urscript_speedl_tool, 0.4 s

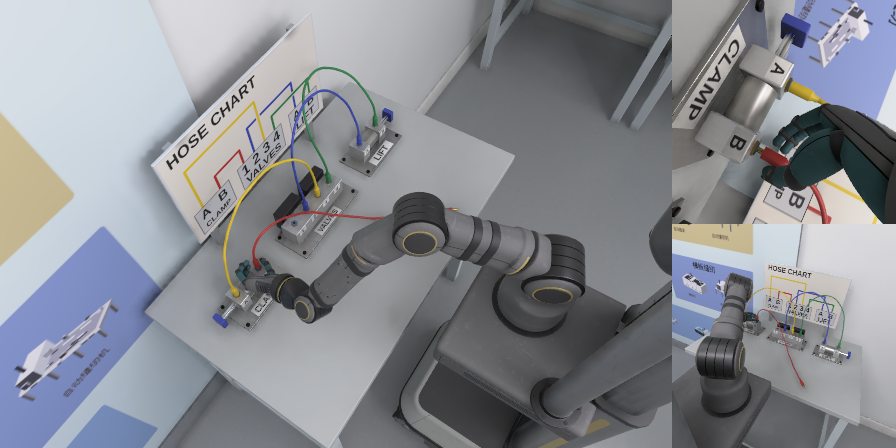R -259 1069 523, -24 40 88, -97 -5 -25, 24, tips 12 21 105, 20 57 105, 6 58 106. Base. Camera 1152, -6 86 50, 100 7 0

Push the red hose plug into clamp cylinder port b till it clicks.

speedl(in_tool([-0.019, -0.001, -0.008, 0.18, 0.65, 0.09]), a=5)
rq_move(178)
set_thumb([0.000, 0.000, 0.000])
set_index([0.000, 0.000, 0.000])
set_middle([0.000, 0.000, 0.000])
set_base([0.000, 0.000, 0.000])
